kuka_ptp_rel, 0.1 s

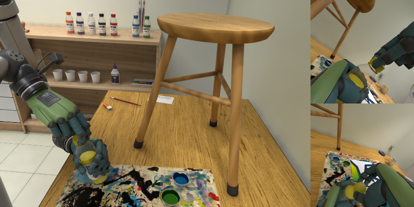R joints 66 17 -94 113 17 -96 111, 487 36 182, 22 14 -97, 95 -23 19, 21, tips 20 29 124, 24 65 125, 3 64 125, -10 41 57, -22 41 52. L joints 0 13 -33 85 34 23 53, 527 13 111, 52 -85 -2, -82 -50 -29, 6, tips 15 -31 122, 21 -56 123, 4 -47 121, -12 -52 120, -28 -67 109. Camera 810 -314 526, -29 83 -48, 93 35 4

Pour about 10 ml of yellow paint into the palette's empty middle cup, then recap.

R: PTP_REL {A1 2.64, A2 3.05, A3 -2.70, A4 1.09, A5 -0.35, A6 9.53, A7 -7.43}
R: GRIP(6.0)
L: GRIP(0.0)
